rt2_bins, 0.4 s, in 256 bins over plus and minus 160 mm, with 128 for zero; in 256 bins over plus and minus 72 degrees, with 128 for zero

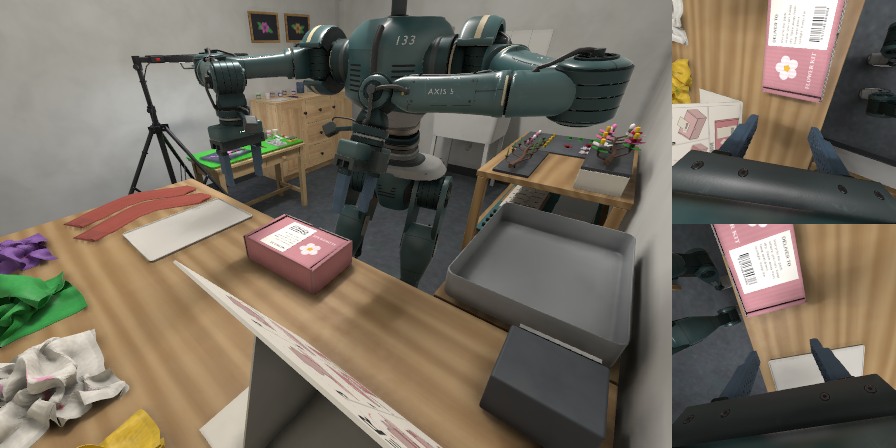R 438 -185 188, 0 0 -100, 99 -10 0, 70. L 424 99 176, 33 -7 -94, -93 17 -34, 70. Base. Camera 886 371 450, -72 -48 -51, -55 84 -2

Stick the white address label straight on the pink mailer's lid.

1 128 128 128 128 128 128 92 128 128 128 128 128 128 93 128 128 128
